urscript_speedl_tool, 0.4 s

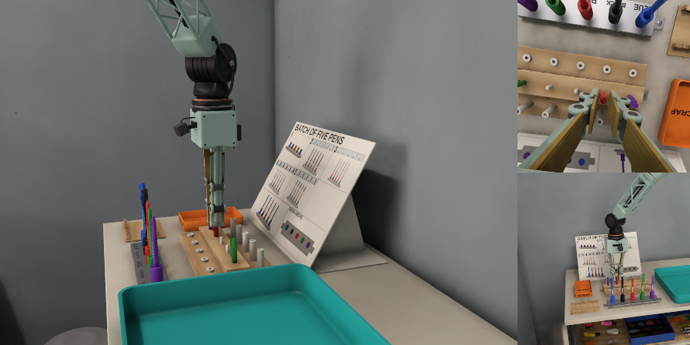R -103 335 1099, 0 100 0, -30 0 95, 19. Camera 1223, 0 21 98, 100 1 0

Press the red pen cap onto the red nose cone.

speedl(in_tool([0.000, -0.001, 0.001, 0.00, 0.00, 0.00]), a=5)
rq_move(255)
